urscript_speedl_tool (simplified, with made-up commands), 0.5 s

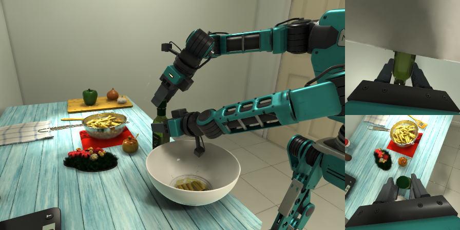R -30 194 676, -50 82 29, 51 1 86, 46. L -29 283 676, -64 33 70, -74 0 -68, 47. Camera 418, 1 34 94, 100 -2 0

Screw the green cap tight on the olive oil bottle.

right: speedl(in_tool([-0.001, -0.001, -0.002, 1.03, -0.01, -1.49]), a=5)
right: rq_move(129)
left: speedl(in_tool([0.000, 0.000, 0.000, 0.00, 0.00, 0.00]), a=5)
left: rq_move(153)
